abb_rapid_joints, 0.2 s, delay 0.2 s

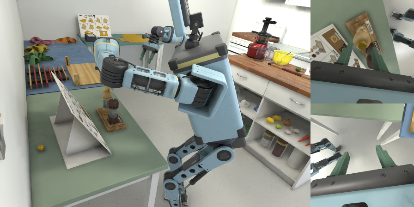R joints 142 87 -98 127 -69 75 -19, 404 -324 241, 25 42 -87, 86 -51 0, 66. L joints 126 18 -90 86 -81 94 159, 526 49 202, 0 0 -100, -100 -1 0, 46. Torso joints 403. Base. Camera 129 1024 678, 11 -87 -49, -98 -18 11
T_ROB_R: MoveAbsJ [142.1,87.3,-98.2,126.7,-69.3,75.2,-18.9], vmax, fine, tool0;
T_ROB_R: g_MoveTo 65.8;
T_ROB_L: MoveAbsJ [126.0,17.6,-89.6,85.6,-81.4,93.7,159.1], vmax, fine, tool0;
T_ROB_L: g_MoveTo 46.4;
Set_torso [402.8];
Set_base [0.0,0.0,0.0];

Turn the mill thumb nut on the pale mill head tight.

T_ROB_L: MoveAbsJ [124.3,18.3,-90.6,87.3,-83.3,91.7,159.3], vmax, fine, tool0;
T_ROB_L: g_MoveTo 35.4;
Set_base [0.1,-0.1,0.0];
